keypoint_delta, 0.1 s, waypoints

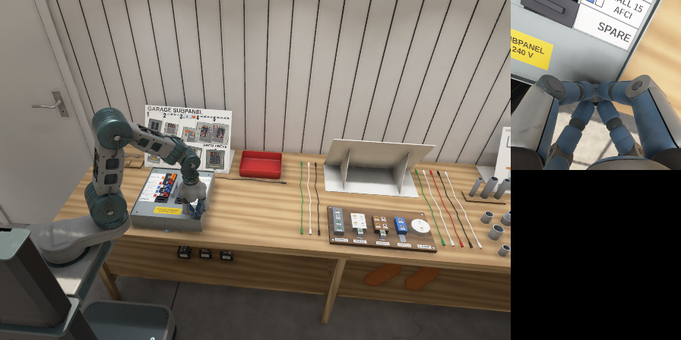R -228 1040 970, 0 100 0, 88 0 -48, 12, tips 0 -16 158, 16 0 158, 0 15 157, -16 0 157. Base. Camera 1939, 1 65 76, 100 -1 0

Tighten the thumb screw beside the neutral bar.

R499500499496499471507499531t500500500i500500500m500500500r501500500 B500500500
